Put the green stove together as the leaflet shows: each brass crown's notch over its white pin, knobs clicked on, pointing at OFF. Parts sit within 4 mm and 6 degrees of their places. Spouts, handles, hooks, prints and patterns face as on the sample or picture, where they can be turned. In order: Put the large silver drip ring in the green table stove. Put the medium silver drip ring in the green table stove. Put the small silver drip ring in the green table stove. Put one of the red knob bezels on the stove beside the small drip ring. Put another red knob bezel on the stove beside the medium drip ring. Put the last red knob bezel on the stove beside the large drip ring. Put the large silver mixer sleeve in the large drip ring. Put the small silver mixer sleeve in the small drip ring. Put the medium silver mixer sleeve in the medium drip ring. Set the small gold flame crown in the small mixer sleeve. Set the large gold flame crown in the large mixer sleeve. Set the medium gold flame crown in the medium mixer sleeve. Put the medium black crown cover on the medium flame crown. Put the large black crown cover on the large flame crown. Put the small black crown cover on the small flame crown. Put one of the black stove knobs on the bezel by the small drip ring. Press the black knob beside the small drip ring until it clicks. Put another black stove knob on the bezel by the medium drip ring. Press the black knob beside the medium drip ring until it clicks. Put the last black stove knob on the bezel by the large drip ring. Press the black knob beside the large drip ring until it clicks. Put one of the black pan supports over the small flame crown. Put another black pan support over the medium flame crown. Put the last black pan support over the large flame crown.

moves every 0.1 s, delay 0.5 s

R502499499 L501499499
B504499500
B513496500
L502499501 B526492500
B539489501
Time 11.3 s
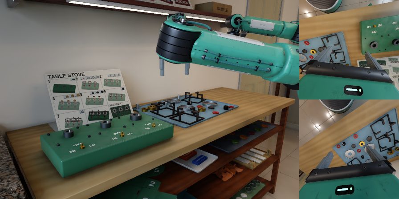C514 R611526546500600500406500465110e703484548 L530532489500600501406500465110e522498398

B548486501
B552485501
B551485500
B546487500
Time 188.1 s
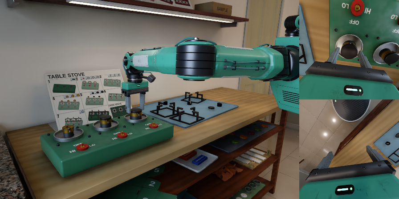C514 R696525557500600499400500492110e784489578 L487571478500600501423501436069e533511397

L502483501
L509474506
L518470513
L530476524
L539487531
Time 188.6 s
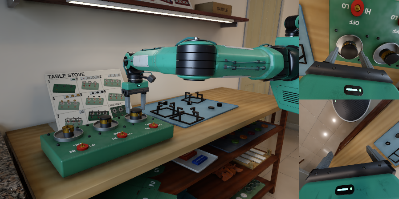C514 R696525557500600499400500492110e784488578 L487571478500600501423501436069e533511396

L543497535
L543503535
L543507534
L543509534500500500484
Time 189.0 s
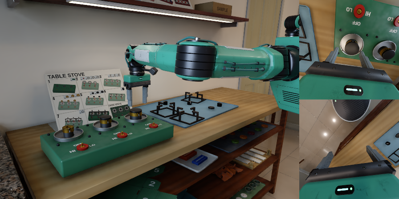C514 R696525557500600499400500492110e784488578 L490562481500600501423501436069e533511397

L543509534
L544510535
L543510534
L543510534
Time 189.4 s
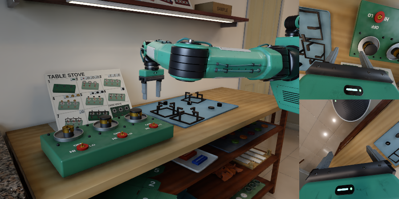C514 R696525557500600499400500492110e784488578 L507560495500600501423500436069e529512404

L542510534
L543510534e488512548
L543511534e491511551
L543510534
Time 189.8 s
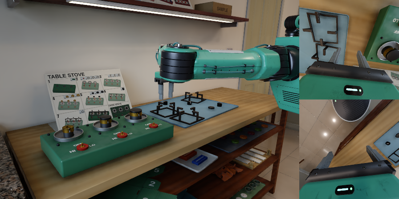C514 R696525557500600499400500492110e784488578 L525564509500600500423500436053e523515415

L543511534
L542510534500500500500
L543510534
L543510534
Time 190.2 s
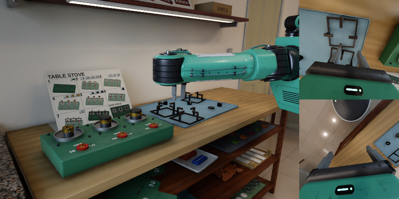C514 R696525557500600499400500492110e784488578 L542569523500600500423500436053e518520433

L542511534e510511556
L542511534e513510555
L542512534e516511553
L541514533
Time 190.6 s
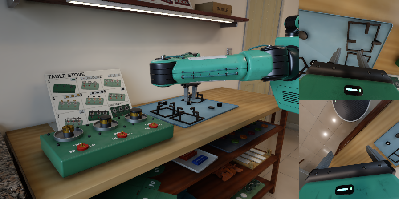C514 R696525557500600499400500492110e784488578 L560574538500600500423500436053e516526455

L539515531
L535516528
L525515519
L515513511
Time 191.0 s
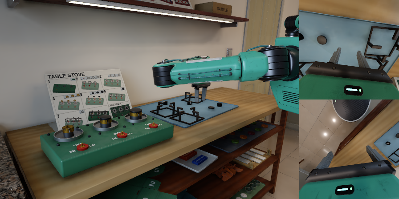C514 R696525557500600499400500492110e784489578 L577579552500600500423500436053e520531479

L506508504
hold
hold
hold
